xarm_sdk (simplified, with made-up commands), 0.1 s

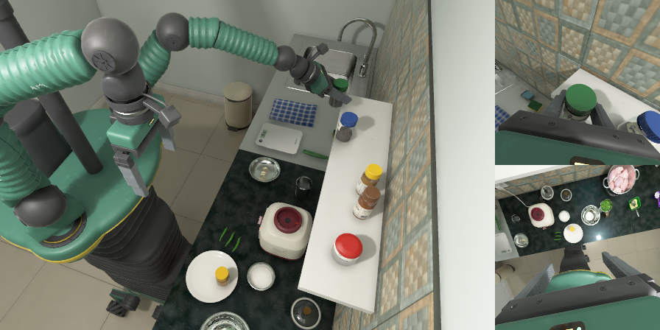R 380 -110 729, 0 0 -100, 0 -100 0, 110. L 725 462 552, 75 33 -57, 40 -92 0, 50. Camera 671 -418 1221, -19 59 -79, 95 30 0
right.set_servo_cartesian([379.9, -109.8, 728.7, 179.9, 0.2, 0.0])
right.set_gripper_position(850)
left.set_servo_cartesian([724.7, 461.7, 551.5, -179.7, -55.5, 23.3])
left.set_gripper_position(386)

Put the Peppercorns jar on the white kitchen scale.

right.set_servo_cartesian([378.8, -110.8, 728.9, 180.0, 0.0, 0.0])
left.set_servo_cartesian([668.6, 460.7, 528.0, -179.6, -55.0, 24.7])
left.set_gripper_position(307)
